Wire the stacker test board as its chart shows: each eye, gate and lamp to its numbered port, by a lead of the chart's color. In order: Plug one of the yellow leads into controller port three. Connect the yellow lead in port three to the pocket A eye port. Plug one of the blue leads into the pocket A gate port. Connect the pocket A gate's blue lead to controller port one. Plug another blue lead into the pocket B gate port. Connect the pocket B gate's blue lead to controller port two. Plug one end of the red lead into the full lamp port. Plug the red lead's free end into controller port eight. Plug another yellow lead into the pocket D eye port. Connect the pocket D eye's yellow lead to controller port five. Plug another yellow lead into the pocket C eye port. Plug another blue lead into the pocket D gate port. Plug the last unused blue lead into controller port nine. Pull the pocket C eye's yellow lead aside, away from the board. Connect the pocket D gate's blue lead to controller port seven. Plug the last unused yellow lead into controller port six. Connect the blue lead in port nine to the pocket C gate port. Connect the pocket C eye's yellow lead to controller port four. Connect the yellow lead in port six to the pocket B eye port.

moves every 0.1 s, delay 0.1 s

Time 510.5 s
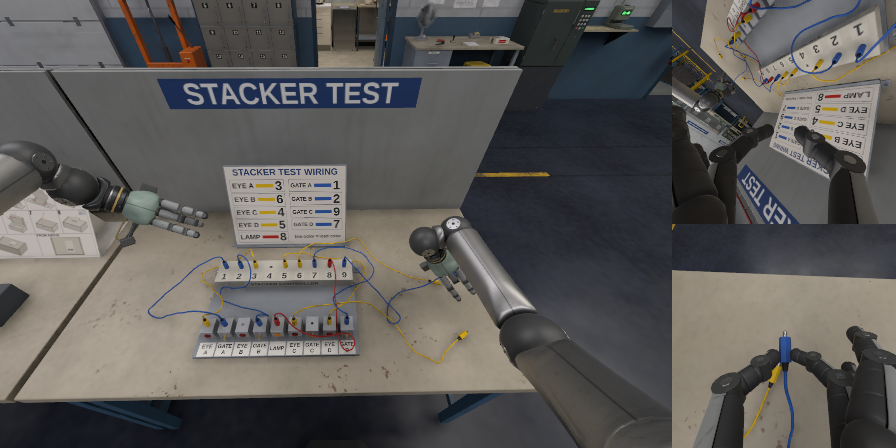C545 R597674371560579515521503402009t500487645i523577645m500514646r477577646e591616291 L416619371573565522438549562023t500521645i523398629m500481647r477401633e374563280 E500545

R500498497500499500500
hold
hold
R498487499502501501500
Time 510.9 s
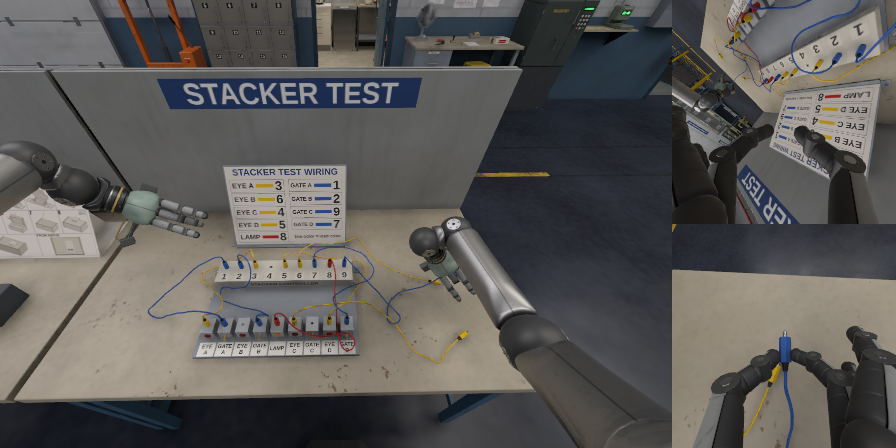C545 R597674371560579516522503402009t500487645i523577645m500514646r477577646e591616291 L416619371573565522438549562023t500521645i523398629m500481647r477401633e374563280 E500545

R495473498504502503500e484519485
R490465495508504505500t500508497i500501500m500488495r500501499e482525477
R488461493512506506500t500510496m500485494e485522476
R485461492514508507500t500511495m500483492e488517480
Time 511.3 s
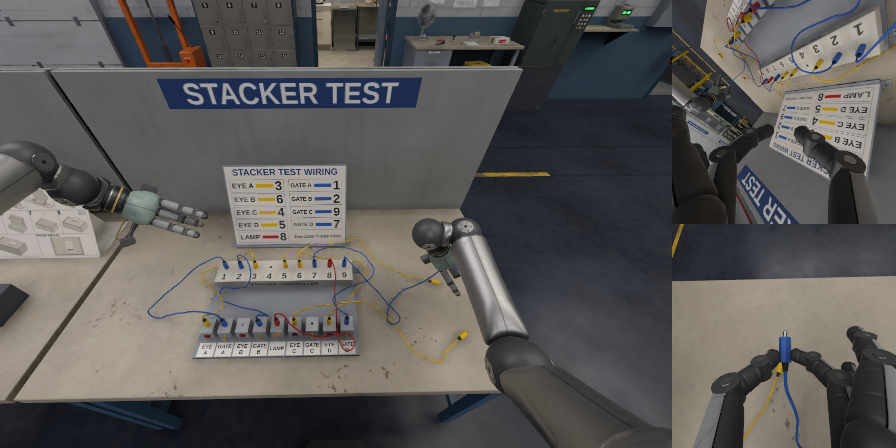C545 R594662370556580520516513402009t500487645i523577645m500514646r477577645e585624284 L416619371573565522438549562023t500521645i523398629m500481647r477401633e374563280 E500545

R482465492515508508500t500513494m500480491e490514482
R477471490514508509500t500514493m500478489e492511483
R472478488513508509500t500516493m500476488e491510484
R467485486513509510500
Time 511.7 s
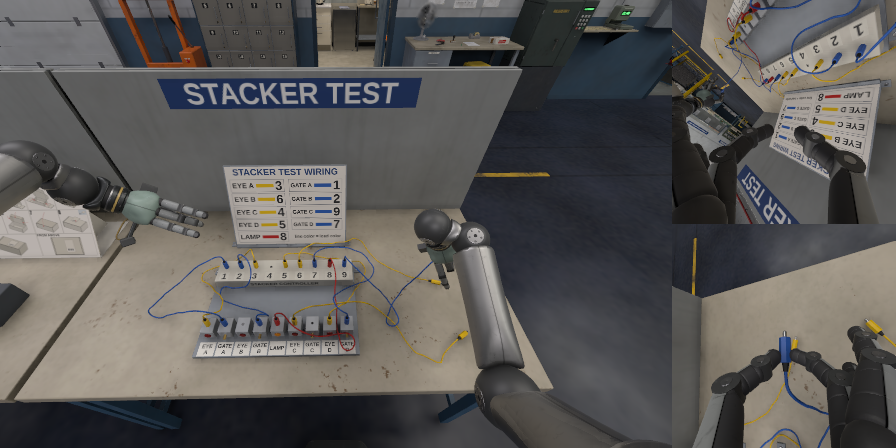C545 R585648366548582530501534406008t500488644i523578645m500514646r477578645e579631275 L416619371573565522438549562023t500521645i523398629m500481647r477401633e374563280 E500545

R465493485513509510500t500513494m500479490
R464497485513508510500t500508497i500499500m500487495r500499501
R464499485512508511500t500506498m500489496
R465500485511508512500t500507497m500488495
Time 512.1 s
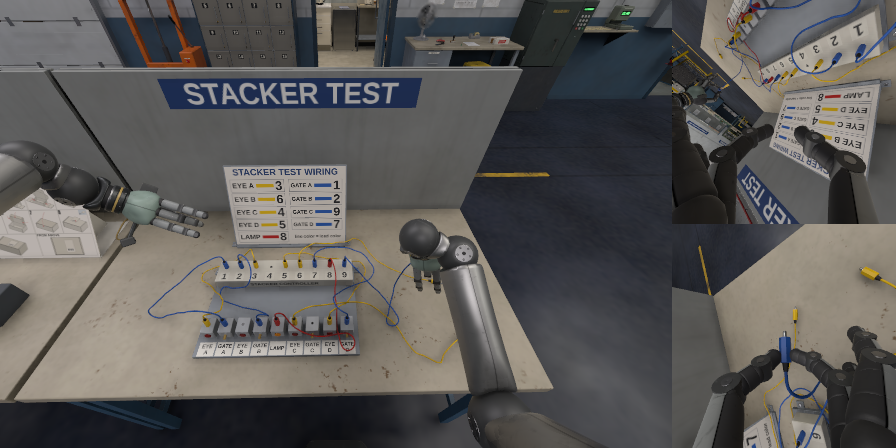C545 R567645359539582542481552417009t500488645i523577645m500514646r477578645e575636266 L417619371573565522438549562023t500521645i523398629m500481647r477401633e374563280 E500545

R464500485511508512500t500506497m500489495
R464500485511509512500i500501500
R464500485510508513500t500508497m500487495
R464500484510508514500t500507497m500489496
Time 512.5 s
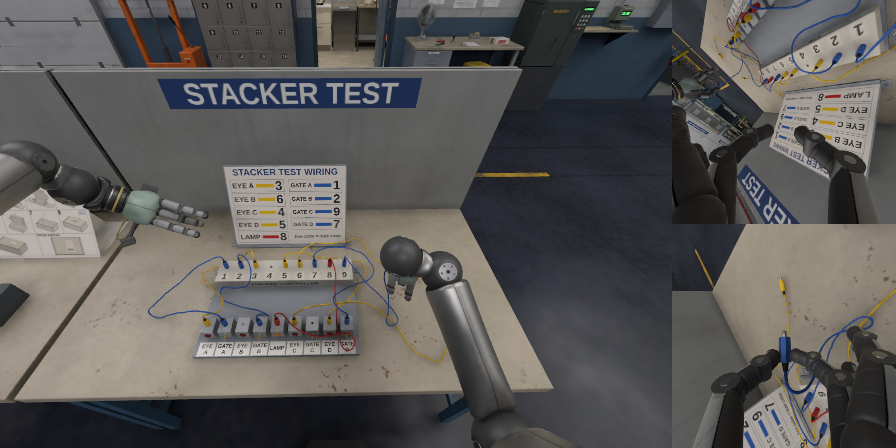C545 R552645354531581550463559428009t500487645i523577645m500514646r477577646e575637262 L417619372573565522438549562023t500521645i523398629m500481647r477401633e374563280 E500545

R465500484510508514500r500501499
R465500485509508514500t500508497m500488495
R465500485508508514500t500507498m500489496e506498503
R465499486508508514500e506497507
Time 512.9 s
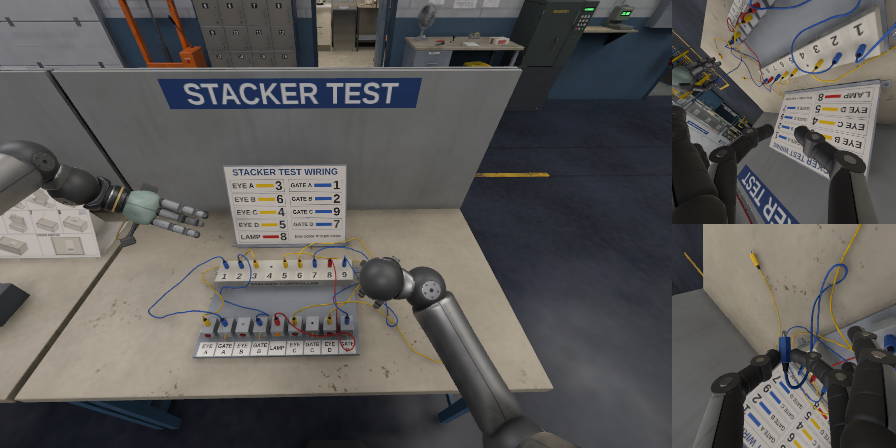C545 R534646347519578559441557444009t500487645i523578645m500514646r477578645e580637260 L417619372573565522438549562023t500521645i523398629m500481647r477401633e374563280 E500545

R463500485508507515500e509495511
R464500485508507516500t500508497m500487495e510493514
R465500485507507516500t500509496m500485494
R465499486506507516500t500511495m500482492
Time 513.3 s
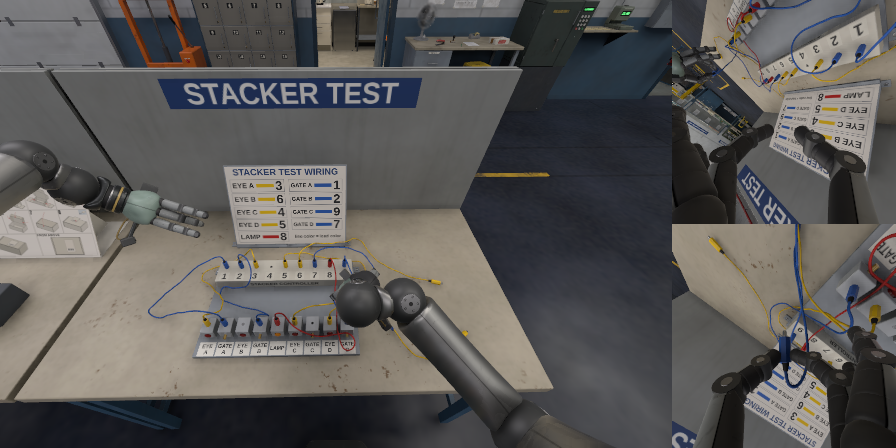C545 R518646341508574567423548457009t500487645i523578645m500514646r477578645e584634266 L417619372573565522438549562023t500521645i523398629m500481647r477401633e374563280 E500545

R465500485506507517500t500509496m500485494r500499500
R464500485506507517500t500507497i500499500m500488495r500499501
R464500486505507517500
R464502486505507517500t500506497m500489495
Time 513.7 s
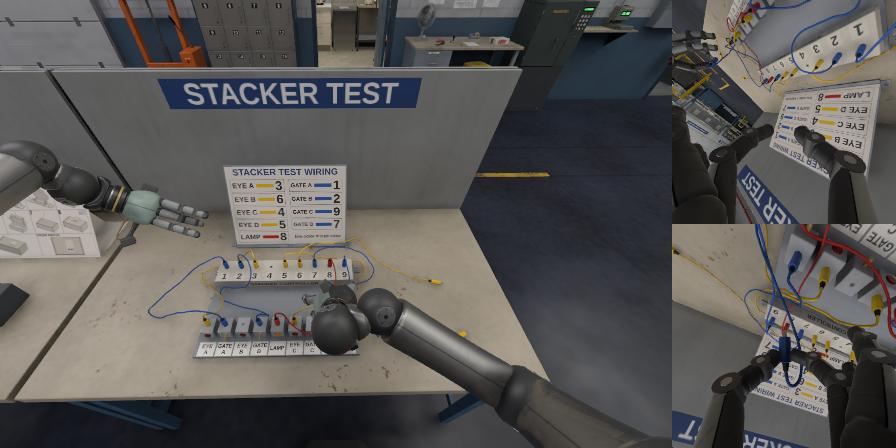C545 R501646335498568573410530469009t500488645i523577645m500514646r477577645e584628278 L417619372573565522438549562023t500521645i523398629m500481647r477401633e374563280 E500545

R467507486504506517500t500508496i500501500m500486494
R473519488503505517500t500508497m500488495
R480532491503505516500t500510496m500485494
R491542495502503510500t500511496m500483493r500501499
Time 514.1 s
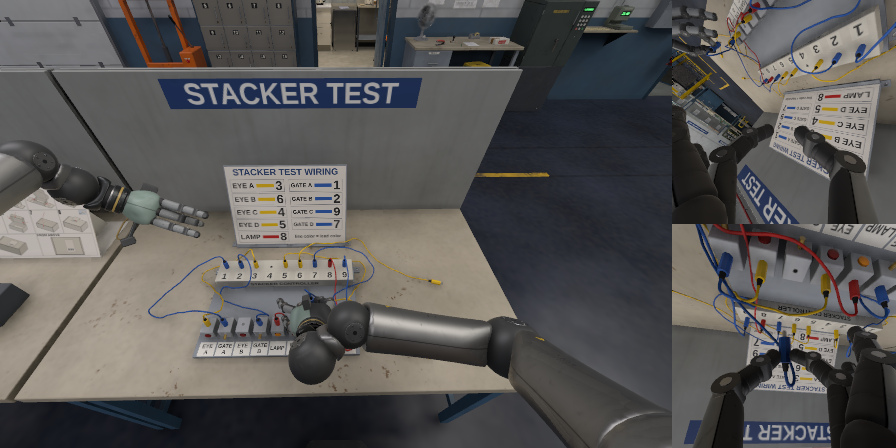C545 R488654330488562578403509478009t500487645i523578645m500514646r477577646e581613298 L417619372573565522438549562023t500521645i523398629m500481647r477401633e374563280 E500545

R499545498500501505500t500513494m500480491
R502537499t500514494m500478490
R502524499t500515493m500476488
R502512498499500500500
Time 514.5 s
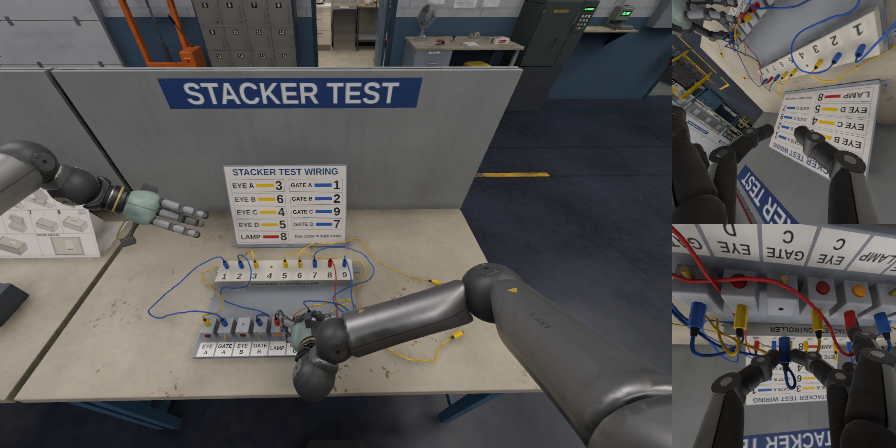C545 R488669330486561578402505478008t500488645i523578645m500513646r477578645e574601307 L417619371573565522438549562023t500521645i523398629m500481647r477401633e374563280 E500545

Rt500513494m500480490r500499500
Rt500509496i500499500m500487495r500499501
R501500499500500500500t500507497m500490496
hold
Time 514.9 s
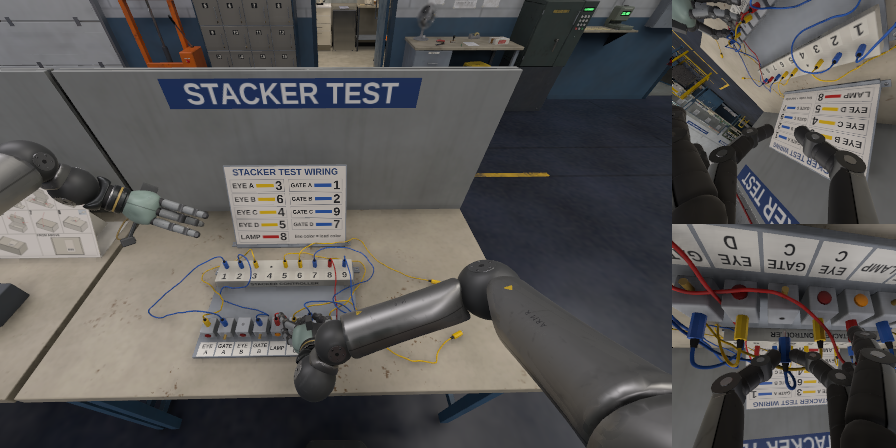C545 R488671330486561578402505479008t500488645i523577645m500514646r477577645e572600309 L417619372573565522438549562023t500521645i523398629m500481647r477401633e374563280 E500545

Rm500489496
hold
hold
hold
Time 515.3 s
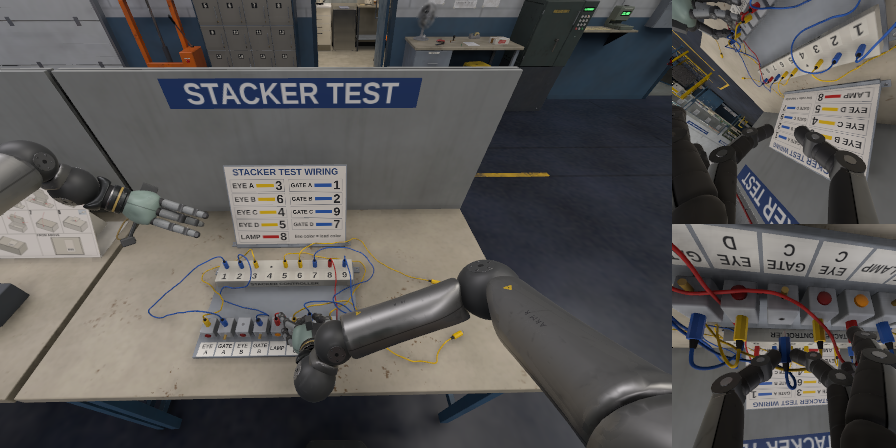C545 R488671330486561578402505479009t500488645i523577645m500514646r477577646e572600309 L417619371573565522438549562023t500521645i523398629m500481647r477401633e374563280 E500545

hold
hold
hold
R502499499
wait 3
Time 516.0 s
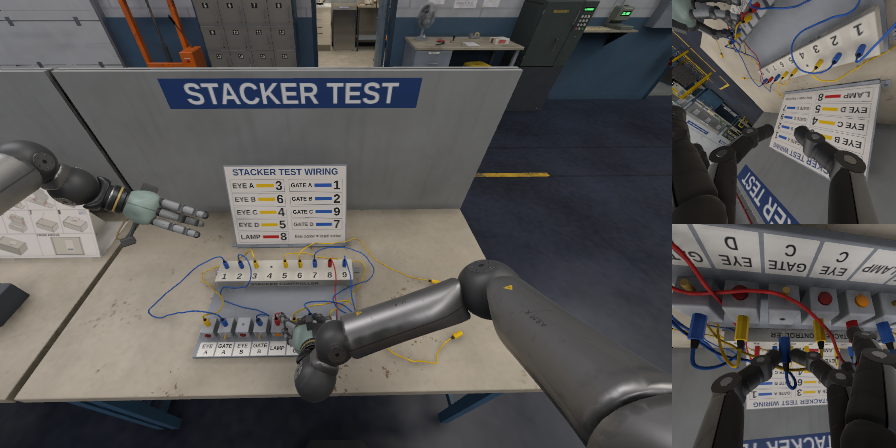C545 R489671330486561578402505479009t500488645i523577645m500514646r477577646e573600309 L417619371573565522438549562023t500521645i523398629m500481647r477401633e374563280 E500545

R502504499500500502500
R503509500499500504500
R503510500
R503508500
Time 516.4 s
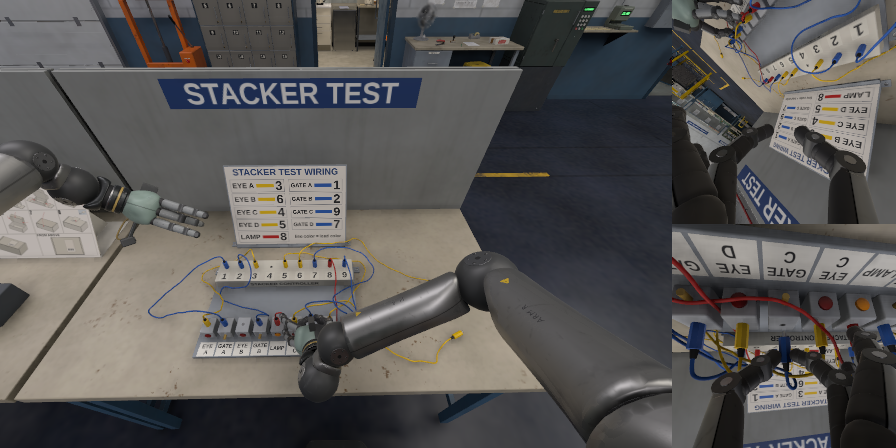C545 R489675330484562577402502478009t500488645i523577645m500514646r477577646e570596311 L417619371573565522438549562023t500521645i523398629m500481647r477401633e374563280 E500545

hold
R501500499
hold
hold
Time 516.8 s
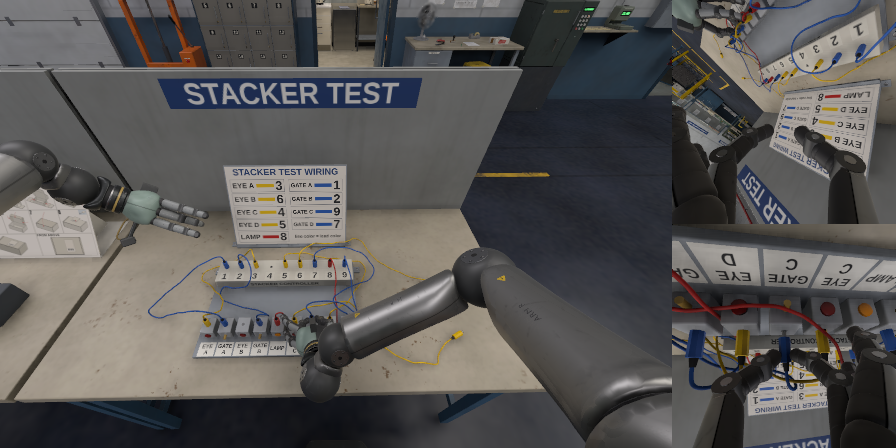C545 R489676330484562577402502478009t500488645i523577645m500514646r477577646e570595311 L417619371573565522438549562023t500521645i523398629m500481647r477401633e374563280 E500545

hold
R501501498t500508497i500501500m500487495
R501503498
R501504498
R501504499500500501500t500510496m500484493r500501499
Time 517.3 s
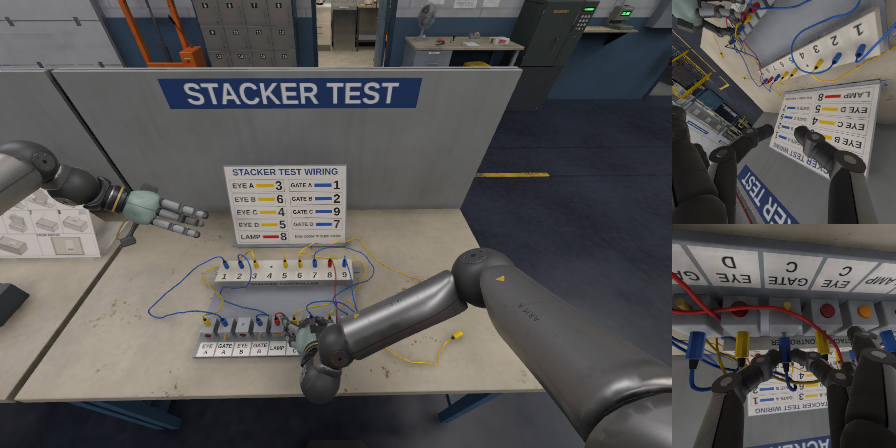C545 R489677330484562577402502478008t500488644i523578645m500514646r477577646e569595312 L417619372573565522438549562023t500521645i523398629m500481647r477401633e374563280 E500545

Rt500512495m500482492
Rt500507497i500499500m500491496r500500499
Rt500508496m500489495
Rt500498502i500525484m500504503r500525484
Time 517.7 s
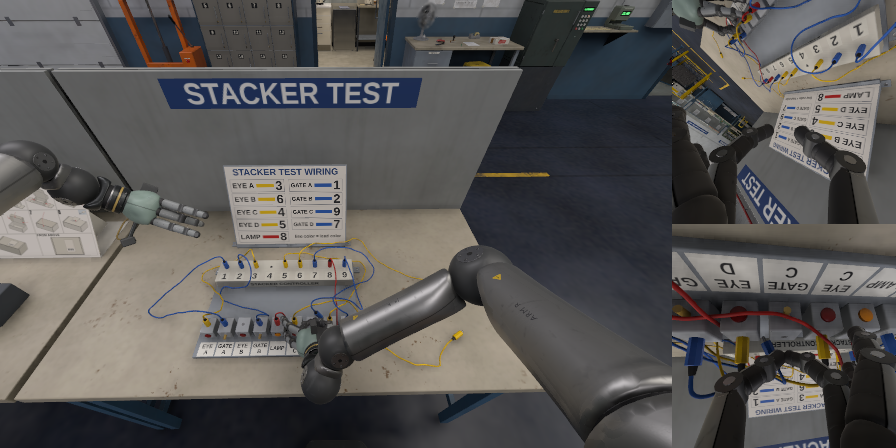C545 R490678330484562577402501478000t500493643i523577645m500506643r477578645e568594312 L417619371573565522438549562023t500521645i523398629m500481647r477401633e374563280 E500545

Rt500500502m500502503
Rm500501503
Rt500503501m500498501
Rt500504500m500496500
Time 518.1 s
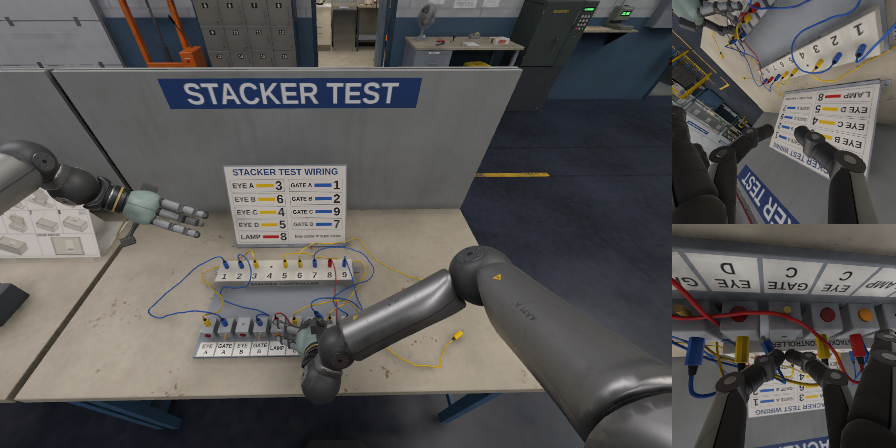C545 R489678330484562577402501478000t500492645i523600631m500509646r477600631e568595312 L417619371573565522438549562023t500521645i523398629m500481647r477401633e374563280 E500545

Rt500501499m500498499
Rt500508496i500499501m500487494r500498502
Rt500507497i500495504m500489495r500494505
R501496496t500503498i500496503m500494497r500495504
R500492493500499500500t500493500i500499500m500504500r500499500
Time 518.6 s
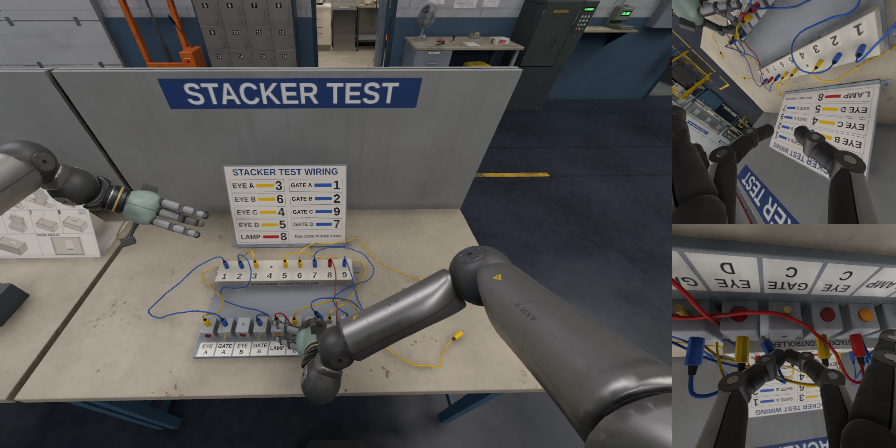C545 R490677330484562577402501478000t500494645i523600632m500507646r477599632e568595312 L417619371573565522438549562023t500521645i523398629m500481647r477401633e374563280 E500545

R501489494499497498500t500487500i500504497m500511500r500504497
R502488497498494495500t500487500m500512500r500505496
R503485498497490492500
R504483499497487491500i500501499
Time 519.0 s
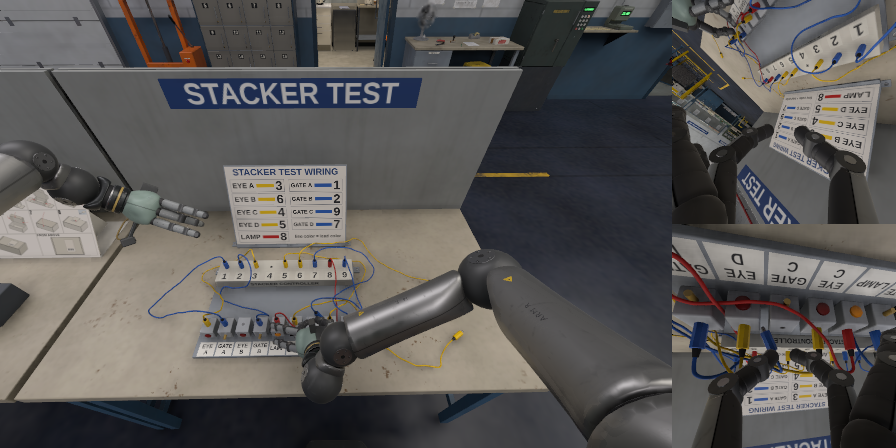C545 R490673328482564574404506472015t500483645i523602630m500516646r477603629e572596311 L417619371573565522438549562023t500521645i523398629m500481647r477401633e374563280 E500545

R504487501496486490500r500502498
R504491503496486490500
R505495503496486490500
R505496504496486490500
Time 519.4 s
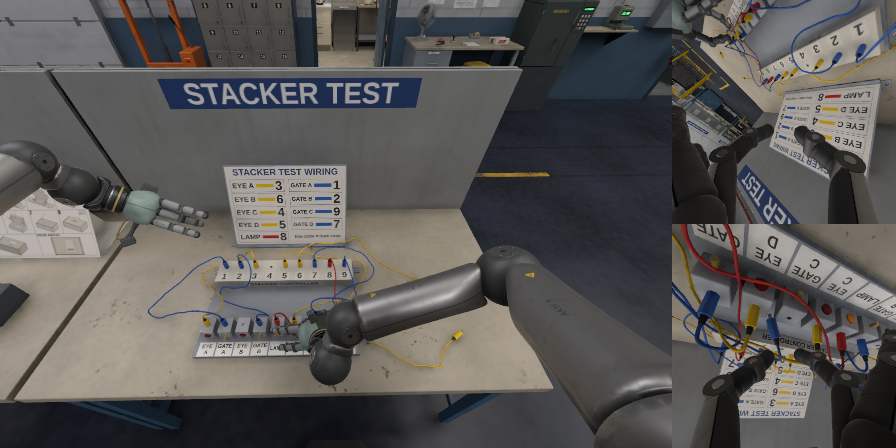C545 R491668329477572565416519449022t500480645i523603629m500519646r477601630e579592312 L417619371573565522438549562023t500521645i523398629m500481647r477401633e374563280 E500545

R504498503496487490500
R504499502497488491500e498481509
R503501501497490493500r500502498
R501503500498493495500
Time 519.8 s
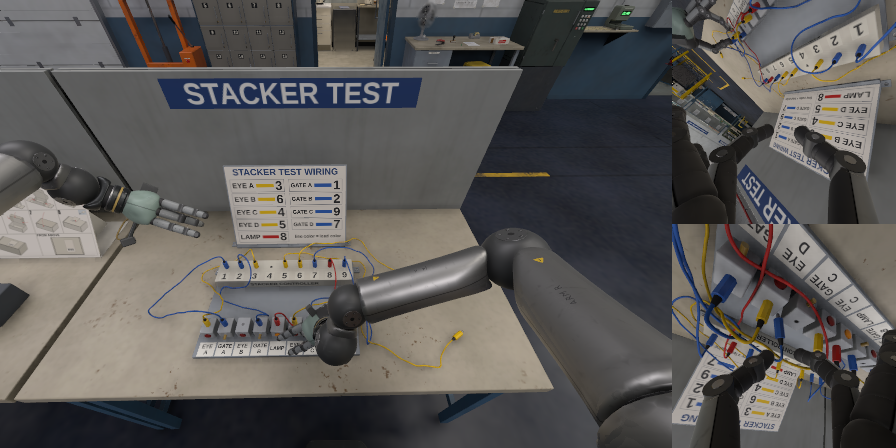C545 R493668330476578557430527434022t500480645i523603629m500519646r477601630e579585315 L417619371573565522438549562023t500521645i523398629m500481647r477401633e374563280 E500545

R501503499499496498500
hold
hold
hold
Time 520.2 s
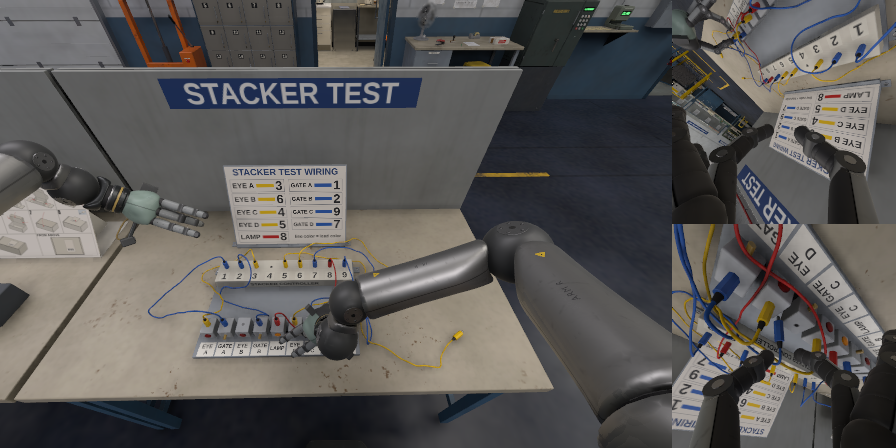C545 R493669330476579556433527431022t500480645i523603629m500519646r477601631e579584315 L417619371573565522438549562023t500521645i523398629m500481647r477401633e374563280 E500545

hold
R501506503499501499500
R502512507498501498500
R502512508
R501510506
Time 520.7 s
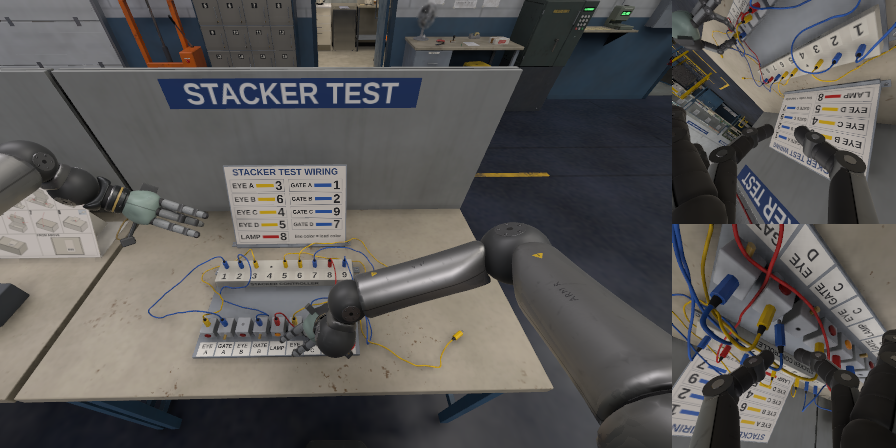C545 R493672332478581555432527432022t500480645i523603629m500519646r477601631e579584315 L417619371573565522438549562023t500521645i523398629m500481647r477401633e374563280 E500545

R501509505
R501508504
R501505503
hold
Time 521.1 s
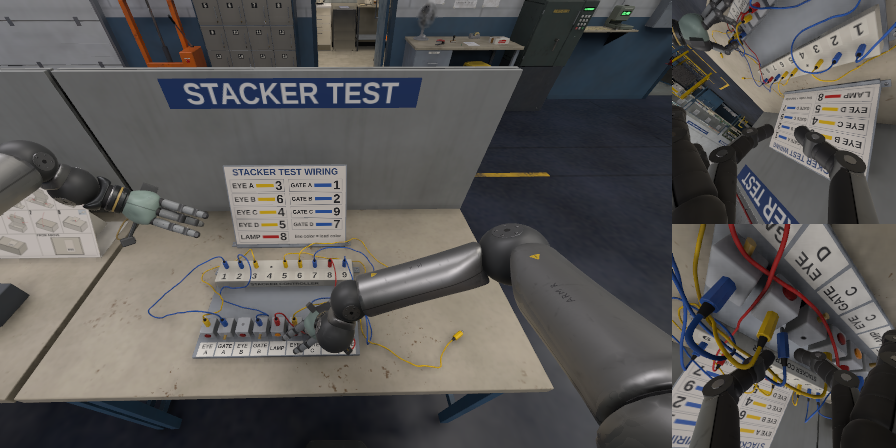C545 R493677335478581554432527432022t500480645i523603629m500519646r477601631e578585315 L417619371573565522438549562023t500521645i523398629m500481647r477401633e374563280 E500545

R501499499
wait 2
R501500499r500502498
R501501500t500504499i500498501m500493498r500501499
Rt500501500i500500501m500500501r500502498
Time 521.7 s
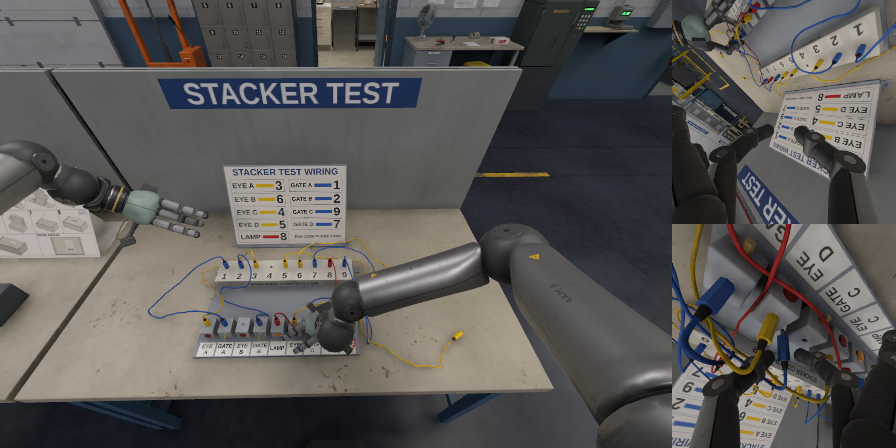C545 R493678335478581554432527432022t500480645i523603629m500519646r477601631e578585315 L417619371573565522438549562023t500521645i523398629m500481647r477401633e374563280 E500545

Rt500503499m500496499r500502498
Rt500509497i500498502m500487495r500499500
Rt500501500i500501500m500498499r500502498
Rt500498501m500503502r500503497
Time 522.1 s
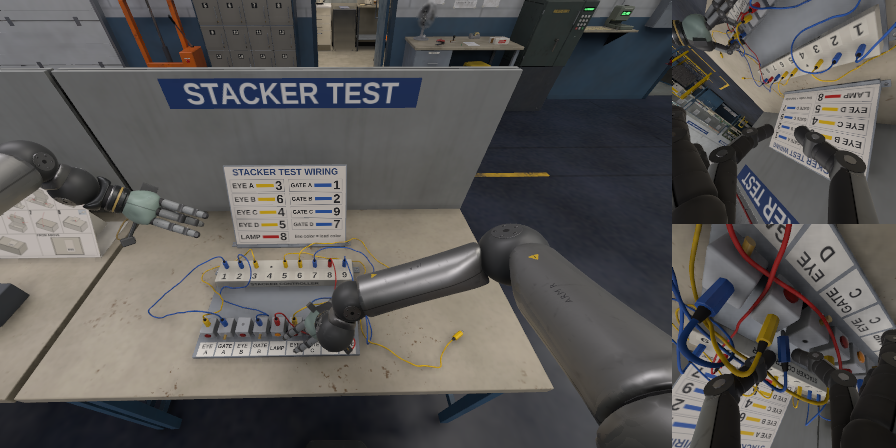C545 R493678336478581554432527432014t500483644i523602630m500514645r477600632e578585315 L417619371573565522438549562023t500521645i523398629m500481647r477401633e374563280 E500545

Rt500503499i500500501m500496499r500504497
Rt500510496i500494505m500485494r500500499
Rt500516494m500476489r500496503
Ri500492507m500479490r500494505
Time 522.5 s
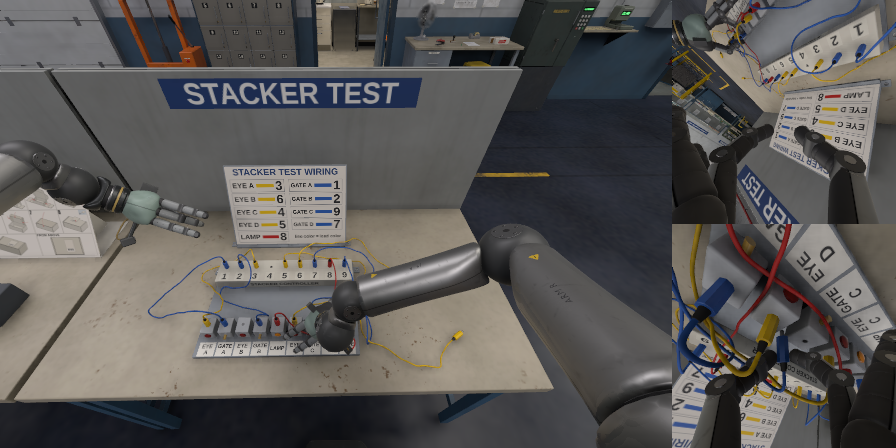C545 R493678336478581554432527432010t500484643i523599633m500512645r477599632e578585315 L417619371573565522438549562023t500521645i523398629m500481647r477401633e374563280 E500545

Ri500495504r500494505
Ri500496503r500493505
Rr500494504
Ri500497502r500495504
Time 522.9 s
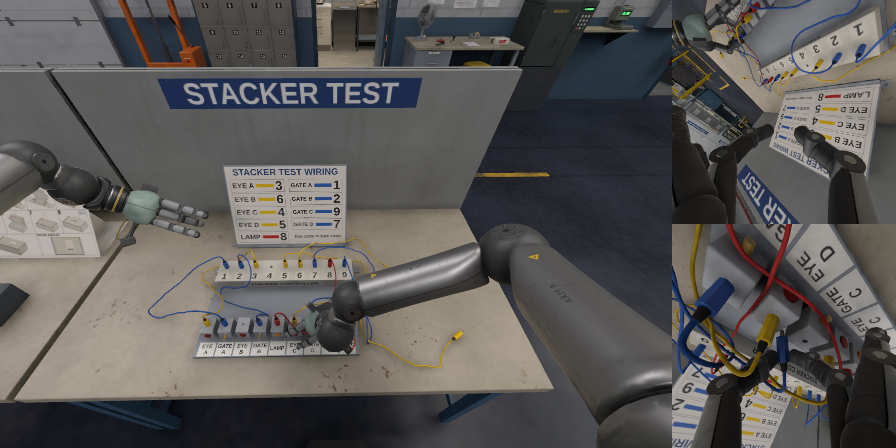C545 R493678336478581554432527432009t500485644i523591638m500512645r477591638e578585315 L417619371573565522438549562023t500521645i523398629m500481647r477401633e374563280 E500545

Rr500494503
hold
R500498499
Ri500499501r500495502
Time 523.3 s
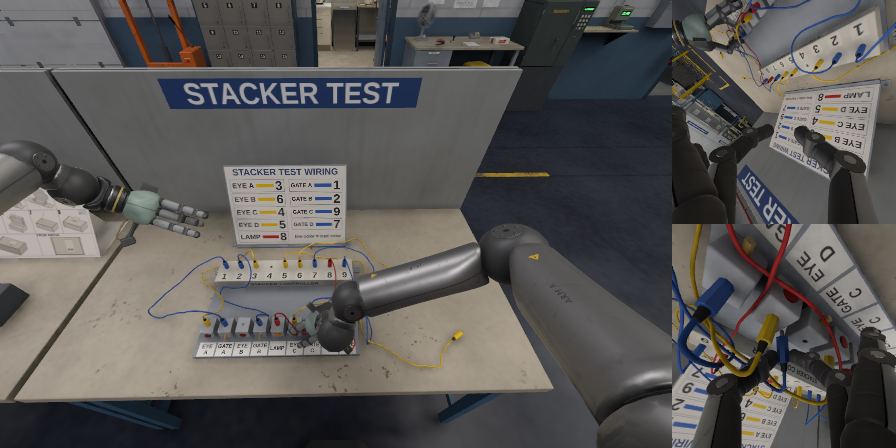C545 R493678336478581554432527432009t500485644i523589640m500512645r477585642e578585315 L417619371573565522438549562023t500521645i523398629m500481647r477401633e374563280 E500545

Rr500494503
hold
hold
R500494497
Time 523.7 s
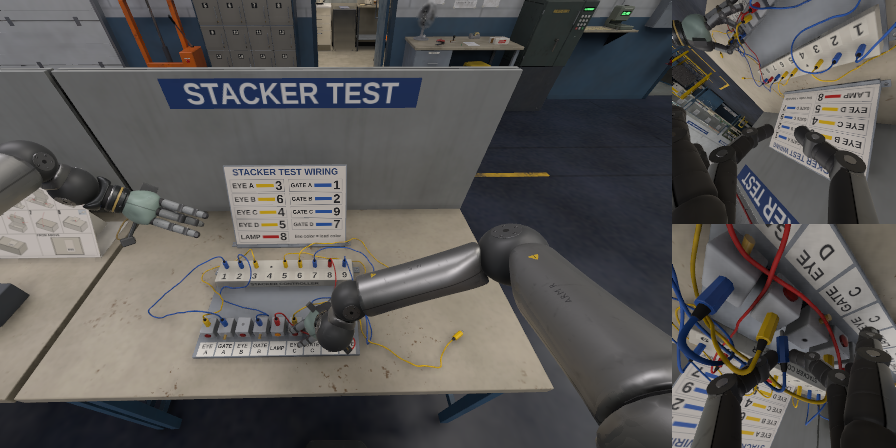C545 R493678336478581554432527432009t500485644i523587641m500512645r477579644e578585315 L417619371573565522438549562023t500521645i523398629m500481647r477401633e374563280 E500545

R498489495
R498488494501502502500e497499500
R499488493502505504500e498502499
R499487491503510507500e500509497
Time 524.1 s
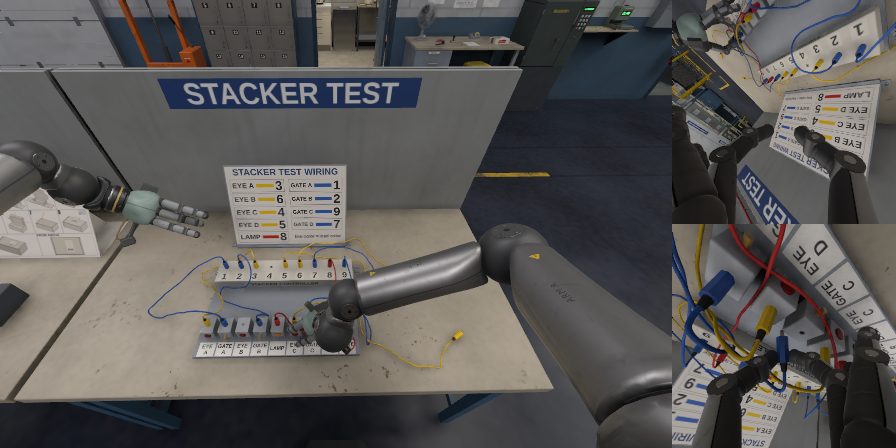C545 R492674334477580556430527433009t500485644i523587642m500512645r477578645e578585315 L417619371573565522438549562023t500521645i523398629m500481647r477401633e374563280 E500545

R499487490504513509500
R498492493505514511500
R498497496505515511500
R498500497505515511500
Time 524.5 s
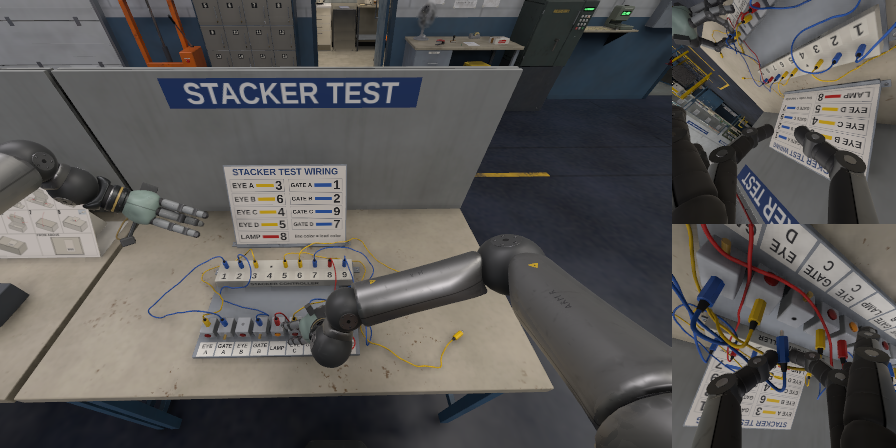C545 R490669331477573564416518449009t500485644i523587642m500512645r477578645e579592312 L417619371573565522438549562023t500521645i523398629m500481647r477401633e374562280 E500545

R498501498505515511500
R498501498505514511500
R498501498504512510500
R499503498503510508500
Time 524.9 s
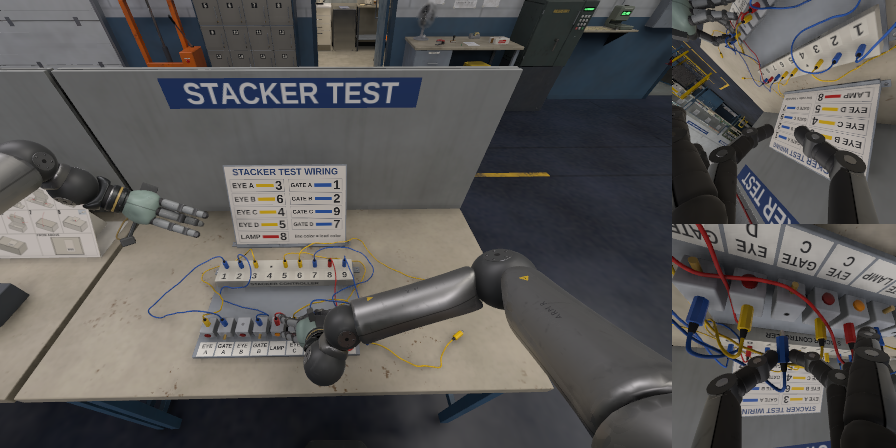C545 R489670331481565573405506470009t500485644i523587642m500512645r477578645e576596311 L417619371573565522438549562023t500521645i523398629m500481647r477401633e374562280 E500545

R500506498503507506500
R500504499502504503500
hold
hold
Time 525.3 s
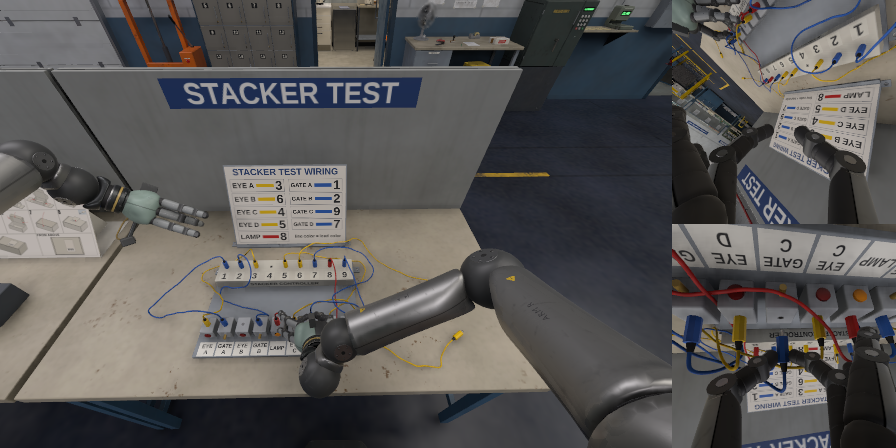C545 R489671331483562577402500479009t500485644i523587642m500512645r477578645e573596311 L417619371573565522438549562023t500521645i523398629m500481647r477401633e374562280 E500545

hold
hold
R501506499
R501511499
R501510499
